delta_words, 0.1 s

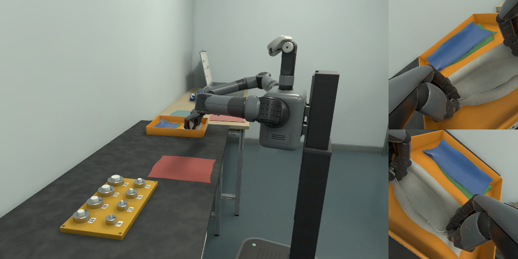R 36 494 1843, 20 98 -9, -97 21 9, 0, tips 17 45 121, 24 55 124, 6 57 124, -13 52 121. L -6 495 1679, 1 100 8, 97 0 -23, 0, tips 18 -45 121, 25 -58 125, 6 -54 123, -13 -51 121. Base. Camera 523, 0 28 96, 100 -2 0

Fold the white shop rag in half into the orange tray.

R left 1 open 1t500491502i500503500m500503500r499508500 L left 1 open 2t499510502i500499499m500495501r499493500 B500500500
